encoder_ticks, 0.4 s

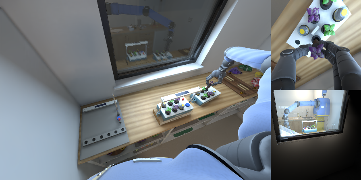R joints 90 64 -119 42 -69 21 20, 687 -978 172, 0 0 -100, 62 78 0, 20, tips 0 -23 177, 15 20 179, -15 20 178. Torso joints 932. Base. Camera 134 -29 887, 66 -14 -74, -21 -98 -1
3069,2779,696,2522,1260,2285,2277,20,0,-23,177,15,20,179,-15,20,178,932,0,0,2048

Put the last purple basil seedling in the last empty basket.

3017,2765,712,2495,1295,2306,2284,6,0,-17,175,15,14,177,-15,17,177,932,0,0,2048
